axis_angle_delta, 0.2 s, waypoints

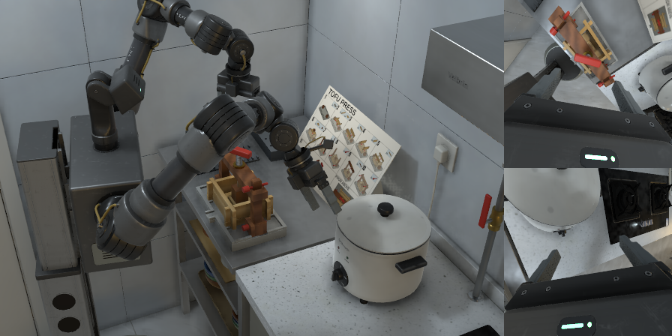R 566 -241 293, 42 -41 -81, 18 -84 51, 110. L 421 126 369, 0 0 -100, 77 -64 0, 96. Base. Camera 112 -1501 1316, 17 81 -56, 98 -21 0

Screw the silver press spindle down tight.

done
